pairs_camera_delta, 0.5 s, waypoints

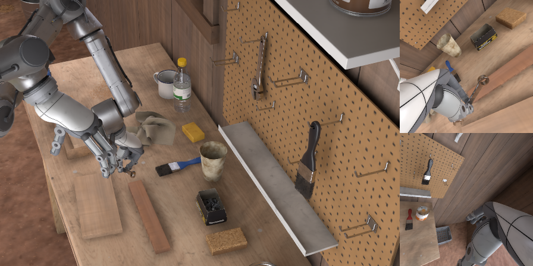R -224 44 1293, -2 77 64, 92 26 -29, 104, tips 9 -10 133, 25 112 135, 7 113 135, -11 113 131. L -237 110 2073, -34 74 58, -86 0 -50, 0, tips 17 -43 134, 18 -58 135, 7 -49 68, -11 -46 60. Camera 1521, 1 -77 -64

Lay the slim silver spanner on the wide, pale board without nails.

R: position x=+0 y=+0 z=+0 rotation rx=+0.0 ry=+0.0 rz=-0.1 | L: position x=-66 y=+57 z=-18 rotation rx=+12.6 ry=-3.1 rz=+18.6 thumb thumb_x=+2 thumb_y=-19 thumb_z=-8 index index_x=+4 index_y=+19 index_z=-9 middle middle_x=+0 middle_y=+0 middle_z=+0 ring ring_x=+0 ring_y=+0 ring_z=+0
